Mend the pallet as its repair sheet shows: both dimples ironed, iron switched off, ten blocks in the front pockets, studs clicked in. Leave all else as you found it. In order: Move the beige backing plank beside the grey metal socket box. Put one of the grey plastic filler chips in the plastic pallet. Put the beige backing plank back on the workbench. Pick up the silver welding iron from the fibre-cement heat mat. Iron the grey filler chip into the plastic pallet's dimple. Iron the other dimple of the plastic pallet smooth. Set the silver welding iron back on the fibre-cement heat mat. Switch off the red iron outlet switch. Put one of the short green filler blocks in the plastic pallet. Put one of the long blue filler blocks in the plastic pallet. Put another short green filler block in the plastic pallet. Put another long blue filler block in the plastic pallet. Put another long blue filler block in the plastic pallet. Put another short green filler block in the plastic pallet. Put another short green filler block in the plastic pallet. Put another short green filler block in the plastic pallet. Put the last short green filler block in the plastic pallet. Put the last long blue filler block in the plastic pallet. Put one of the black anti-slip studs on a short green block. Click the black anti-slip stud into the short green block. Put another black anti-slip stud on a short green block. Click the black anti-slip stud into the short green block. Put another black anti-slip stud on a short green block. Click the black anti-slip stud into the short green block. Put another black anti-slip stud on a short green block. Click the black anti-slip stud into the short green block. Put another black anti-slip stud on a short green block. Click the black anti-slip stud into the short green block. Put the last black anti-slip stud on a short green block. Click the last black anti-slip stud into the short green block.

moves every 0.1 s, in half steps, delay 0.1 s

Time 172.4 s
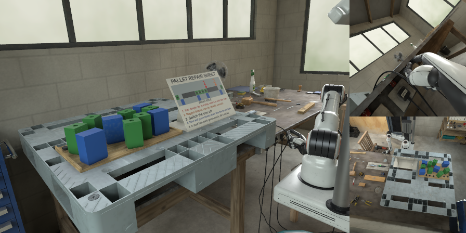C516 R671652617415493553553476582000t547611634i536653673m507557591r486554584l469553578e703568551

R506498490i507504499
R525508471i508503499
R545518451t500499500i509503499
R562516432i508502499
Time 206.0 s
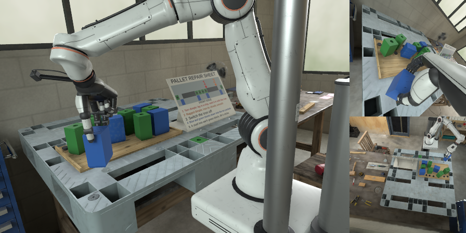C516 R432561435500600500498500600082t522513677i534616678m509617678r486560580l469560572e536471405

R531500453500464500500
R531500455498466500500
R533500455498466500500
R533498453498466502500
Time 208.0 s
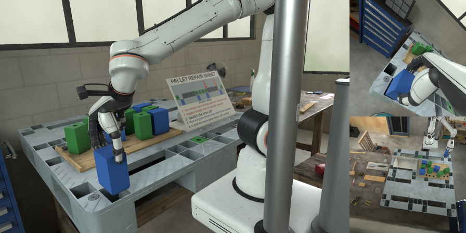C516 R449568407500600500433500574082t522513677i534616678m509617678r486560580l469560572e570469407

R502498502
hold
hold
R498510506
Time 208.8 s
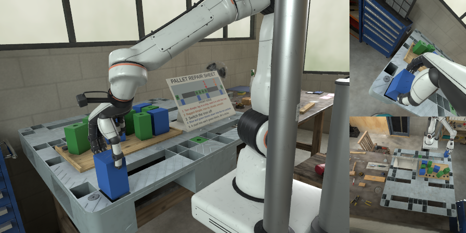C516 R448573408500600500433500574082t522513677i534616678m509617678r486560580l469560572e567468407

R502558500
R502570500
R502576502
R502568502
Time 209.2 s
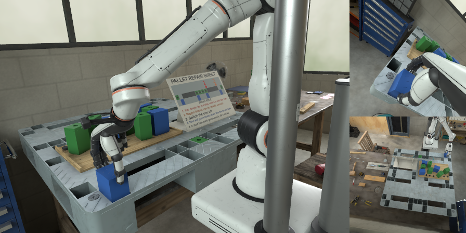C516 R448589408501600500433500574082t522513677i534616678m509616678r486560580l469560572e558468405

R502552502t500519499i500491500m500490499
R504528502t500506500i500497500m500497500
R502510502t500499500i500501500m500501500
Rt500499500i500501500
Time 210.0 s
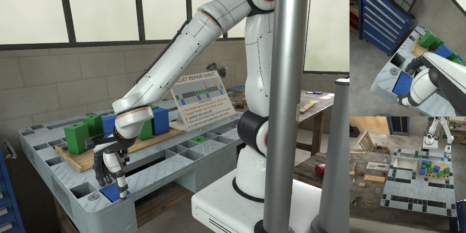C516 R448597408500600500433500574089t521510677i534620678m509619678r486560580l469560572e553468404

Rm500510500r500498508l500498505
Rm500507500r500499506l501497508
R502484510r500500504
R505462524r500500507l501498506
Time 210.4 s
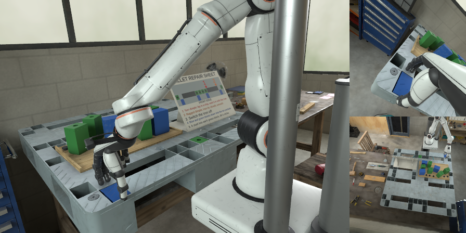C516 R448596409500600500433500574103t521505677i534627678m509631678r486557588l469556581e554468404

R507446548t500502500i500499500m500496500
R508442574500502500500
R509446590500504500500m500495500
R509450598500506500500t500503500m500499500
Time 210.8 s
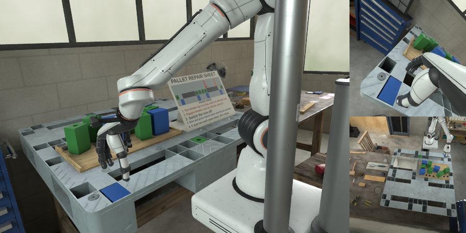C516 R449586420500600500434500575099t522507677i534626678m509628678r486557594l469555585e562468406

R511452598502506500500t500499500i500501500
R511452600502506500500t500502500i500499500m500498500
R511452600502506500500t500499500i500501500m500499500
R511454600t500501500
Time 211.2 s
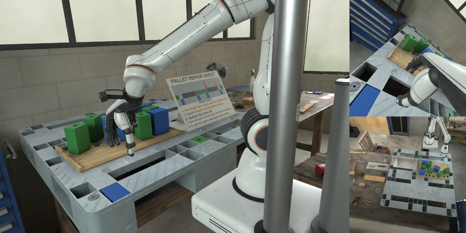C516 R451576441500600499436501577097t522508677i534626678m509626678r486557594l469555585e568468404

R511454600504506500500t500499500i500499500
R511454602504506500500i500499500
R511456600504506500500
R511458600502506500500
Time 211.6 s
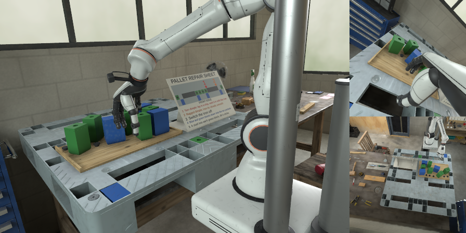C516 R453565465500600499439501580097t522507677i534626678m509626678r486557594l469555585e567468403

R511464602502506500500
R511476604504506500500
R511486608504506500500
R511494608502506500500
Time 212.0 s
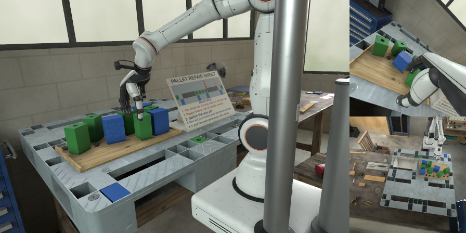C516 R455560485500600499442501582097t522507677i534626678m509626678r486557594l469555585e562468405

R511500608502506500500
R511502610504506500500
R509502590504506502500
R508502564
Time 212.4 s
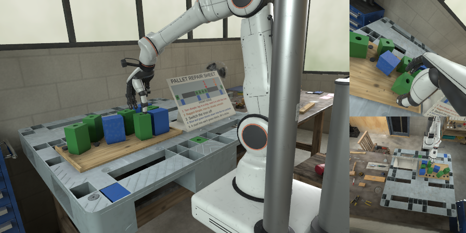C516 R457559508501600499445501584097t522507677i534626678m509626678r486557594l469555585e552469413

R505500536
R503500518
R502500508502502500500
hold
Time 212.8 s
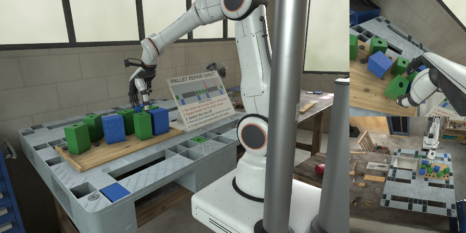C516 R457560516500600499446500584097t522507677i534626678m509626678r486557594l469555585e549470418

hold
hold
R502498498
hold
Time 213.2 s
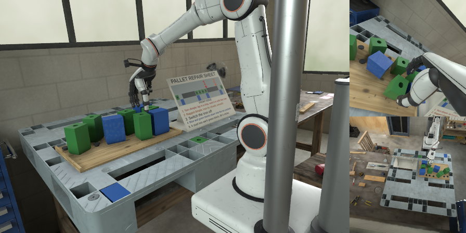C516 R457560516500600500447500585097t522507677i534626678m509626678r486557594l469555585e549470418

R502498496
hold
hold
hold
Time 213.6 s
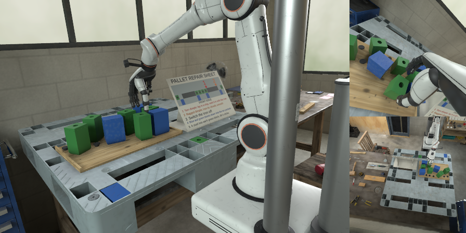C516 R457560515500600500447500585097t522507677i534626678m509626678r486557594l469555585e549470418

R502510496
R502524494500502500500
R502538494500504500500
R502542496t500502500i500499500m500497500
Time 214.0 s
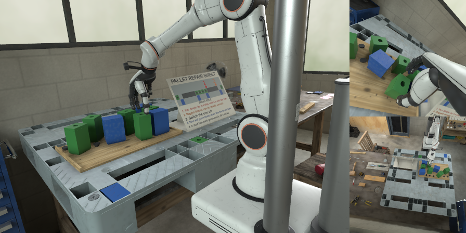C516 R457565514500600500448500585097t522507677i534626678m509626678r486557594l469555585e548470418

R502536496t500507500i500493500m500492500
R502522498t500511500i500489500m500488500
R502510498t500510500i500489500m500488500
Rt500510500i500489500m500488500
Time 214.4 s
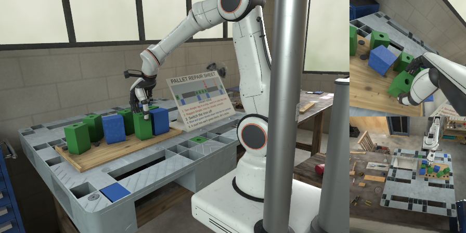C516 R457570514500600500448500586080t522516677i534617678m509616678r486557594l469555585e547470419

Rt500509500i500495500m500495500
Rt500501500i500494500m500501500
Rt500505499m500495498r500500499
Rt501517497i499490498m500488497r500500496l501501497
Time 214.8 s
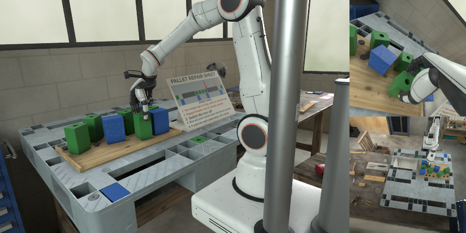C516 R457571514500600500448500586069t522520677i534610679m509611678r486557594l469555585e547470419

R502494500t502531494i498485497m500484496l501501496
R502478500t502533494i498485497m500485496r500500496
R502460496t502534493i498483497m500483496r500500496l501501496
R495446478t502531494i499484497m500484496r500500496
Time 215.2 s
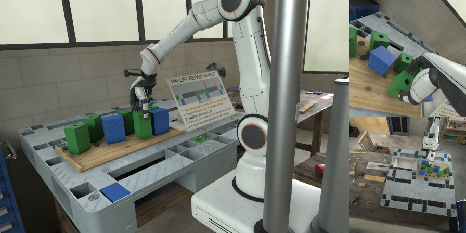C516 R457568514500600500448500586065t522522676i534608678m509608678r486557589l470556581e547470419

R487444456500498500500t502529495i499485498r500501496l501501497
R478462429500496500500t501528495i499486498m499485497r500501496l500501497
R471488409500494500500t501526496m499486497r499501496l500501497
R467502401500494500500t501525496i499487498m499487497r499501496l500501497
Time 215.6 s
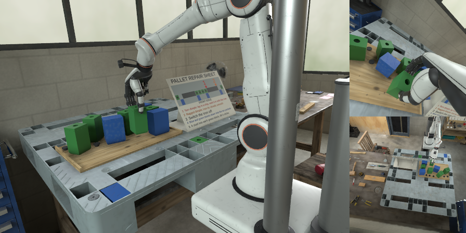C516 R453559503500600500447500585065t522521677i534608678m509608678r486558584l470558576e551469414

R465502399498494500500t501524496i499488498l500501497
R465502399498494500500t501523496m500488497r500502498l500501498
R465504397498494500500t501522497i499489498r500502498
R467502399498494500500
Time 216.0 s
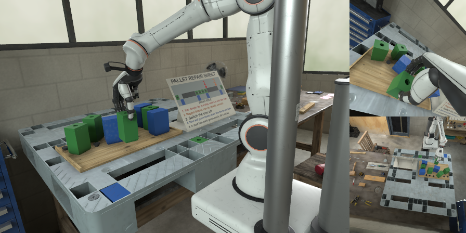C516 R445560481500600501443499582065t522521676i534608678m509608678r486560581l469559573e555468408

R467504399496494500500t501522497m500489497r499501499
R465502399496494500500
R465502401498494500500
R467502401498492500500
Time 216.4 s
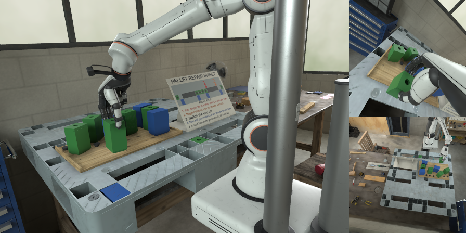C516 R438561459500600501440499580065t522521677i534607678m509608678r485560580l469559573e557468407

R467504399
R467504399496494500500
R465502399496492500500
R465502401
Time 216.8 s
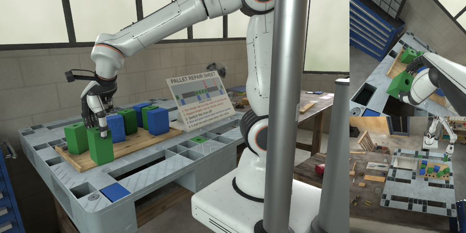C516 R430562438500600501437499577065t522521677i534607678m509608678r485560580l469559573e555468406

R467504401498494500500
R469510407498494500500
R474516421496494500500
R485522452
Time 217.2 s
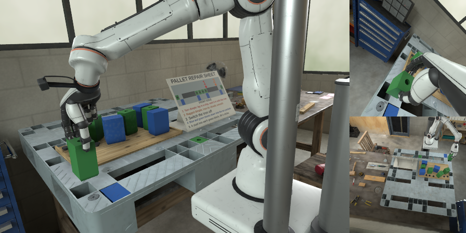C516 R423564417500600501434499575065t522521677i534607678m509608678r485560580l469559573e548469404

R496522484498498500500
R502514500
R502508502
hold
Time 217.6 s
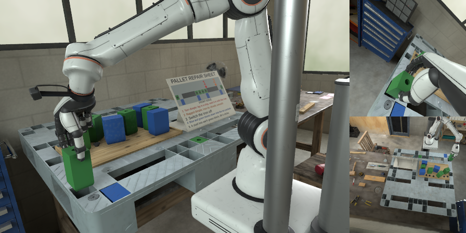C516 R421568413500600501433500574065t522521677i534607678m509608678r485560580l469559573e544470403

Rt502522497
R504498502
hold
hold
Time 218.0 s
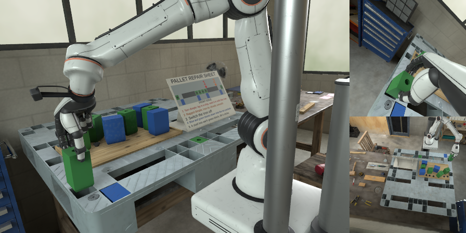C516 R421568413500600500433500574066t522521677i534607678m509608678r485560580l469559573e544470403

hold
hold
hold
R502498502
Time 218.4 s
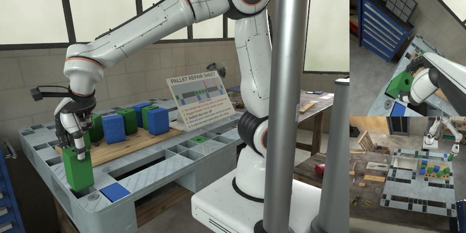C516 R421568413500600500433500574066t522521677i534607678m509608678r485560580l469559573e544470403

hold
hold
hold
R502508500502500496500
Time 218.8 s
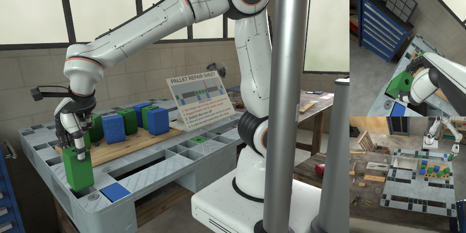C516 R421568413500600500433500574066t522521677i534607678m509608678r485560580l469559573e544470403

R500520498506500494500
R500528498
R502530500
R504544502
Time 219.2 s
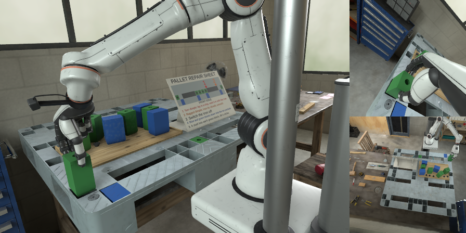C516 R421573413503600503433500574066t522521677i534607678m509608678r485560580l469559573e541470403

R502558502
R500572500
R502578500
R502566500
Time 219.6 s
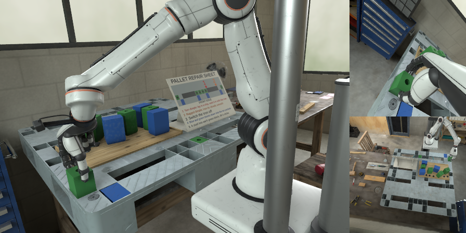C516 R421589413503600503433500574066t522521677i534607678m509608678r485560580l469559573e533472402

R504550500t501517498i499492499m499491498
R502526502t500506500i500497500m500497500
R504512502t500499500i500501500m500501500
Rt500499500i500501500m500501500
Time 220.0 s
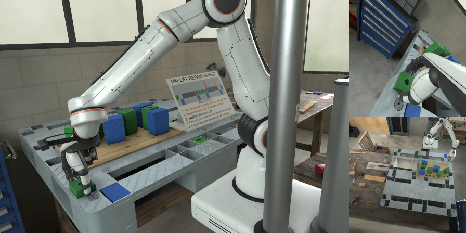C516 R421597413503600503433500574067t522519677i534608678m509607678r485560580l469559573e530474401

Rt500499500i500502500m500503500
R502500500t500498500i500503500m500503500
Rt500495500i500507500m500508500r500499502l500499502
Rt500492500i500509500m500511500r501496504l500500504
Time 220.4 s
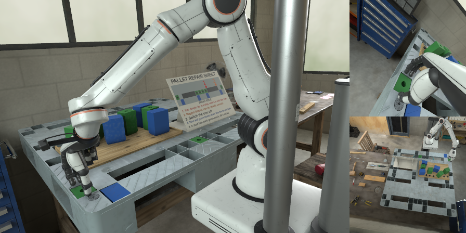C516 R421597413503600503433500574071t522518677i534611678m509611678r485560580l469559573e530474401

Rm500509500r500498508l501497507
Rt499494500i500507500m500503500r500499506l501498504
R500500502i500508500m500499500r500500504l502497505
R500482512498500502500i500508500r500500503l501498504
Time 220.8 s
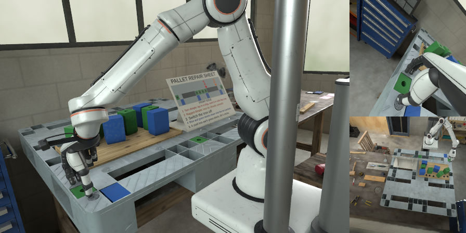C516 R421597413503600503433500574085t522511677i533614678m509620678r486557588l469557579e530474401

R503460526496500504500t500498499i500510500m500501500r500500503
R506444552496502504500t500502500i500502500m500501500r500500503l500500502
R506438576498504502500t500503500i500499500r500500503l500501502
R505438592498506502500i500497500r500500503
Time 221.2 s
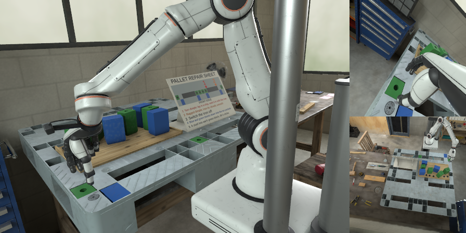C516 R421587423500600500434500575089t521511677i533622678m509620678r486557592l470555583e537471405

R505442596500508500500
R505446598502508500500
R505444598502508500500
R507444598502510500500
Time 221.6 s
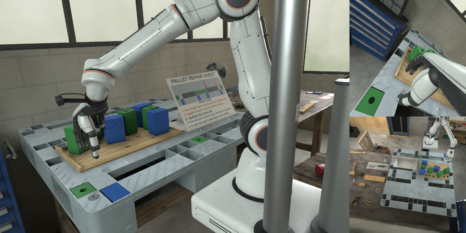C516 R422576441500600499438500578087t521512677i533620678m509620678r486557594l469556584e540470407

R507446596502510500500
R505448598502508500500
R505450600502508500500
R505458602502510500500
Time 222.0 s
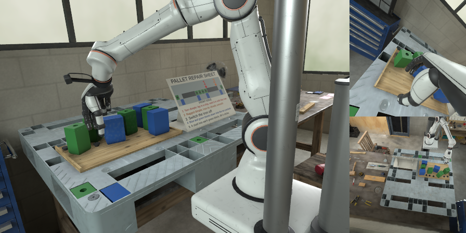C516 R422565462500600499443501582087t521512677i533620678m509620678r486557594l469556584e541470411

R507466606502510500500
R507482608502508500500
R507492610502508502500
R507500610502510502500
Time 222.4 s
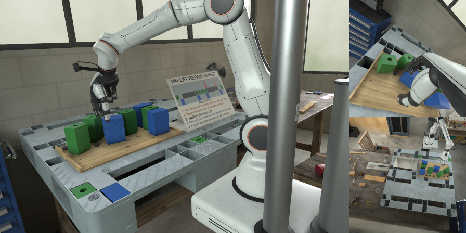C516 R423559485501600499448501585087t521512677i533620678m509620678r486557594l469556584e537472416

R507500610502510502500
R505500588504508500500
R504500562504506500500
R503500534
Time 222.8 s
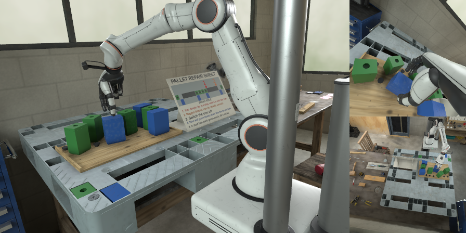C516 R424560506501600499453502588087t521512677i533620678m509620678r486557594l469556584e530476425

R504498516
R504498506
R502498502
hold
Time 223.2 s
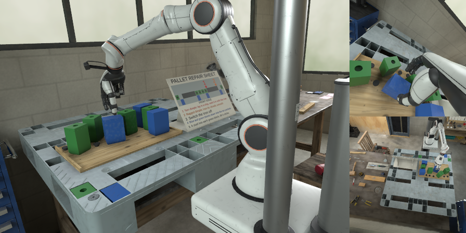C516 R424560510501600500454501589087t521512677i533620678m509620678r486557594l469556584e529477427

hold
hold
hold
hold
